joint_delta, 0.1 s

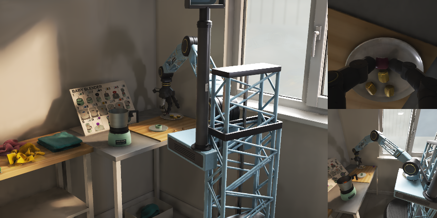R joints 17 54 8 68 -9 58 52, 879 -190 51, -1 -1 -100, 51 -86 0, 20, tips 0 -23 176, 30 122 159, 0 20 178, -30 120 161. Torso joints 441. Base. Camera -1301 1128 776, 83 -49 -27, -51 -86 0

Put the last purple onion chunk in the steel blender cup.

R500477503498501525485496t500501500i500501500m500497499r500500500
